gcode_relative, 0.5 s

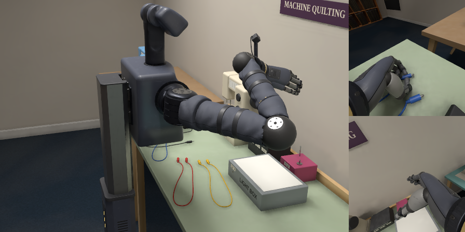R 474 -156 479, 52 63 -57, 77 -64 0, 96, tips 15 -12 123, 21 106 124, 4 106 125, -13 107 122, -28 104 102. L 261 720 -4, 18 44 -88, 93 -38 0, 0, tips 18 -35 105, 19 -57 107, 6 -44 68, -9 -40 60, -21 -40 54. Base. Camera -319 -1366 894, 29 89 -36, 95 -31 -1

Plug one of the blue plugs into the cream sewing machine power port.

T2 G91 G1 X1.7 Y-2.1 Z22.8 A0.5 B0.0 C-2.5 S0.0
T2 M100 (thumb) 0.7 -2.8 -0.8
T2 M100 (index) 0.9 2.9 0.2
T2 M100 (middle) 0.1 -0.1 -3.8
T2 M100 (ring) -0.8 -0.8 -2.3
T2 M100 (little) -1.1 -0.9 -2.3
